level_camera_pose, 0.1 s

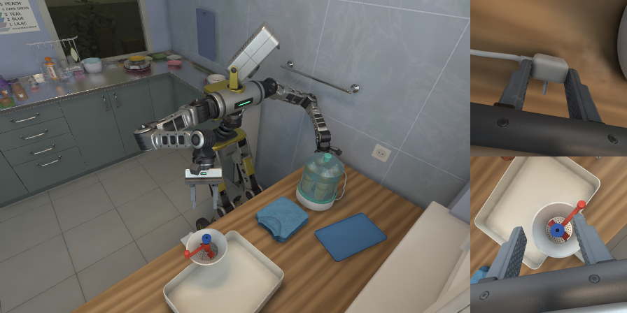R -77 619 529, 3 87 -50, -100 0 -7, 55. L 525 941 1084, 13 98 -16, -77 0 -64, 39. Base. Camera 988, 2 62 78, 100 -3 0
R481655382503587450400500493055 L631735521513598484423500436039 B500500500

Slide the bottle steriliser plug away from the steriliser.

L633738521514598484423501436056
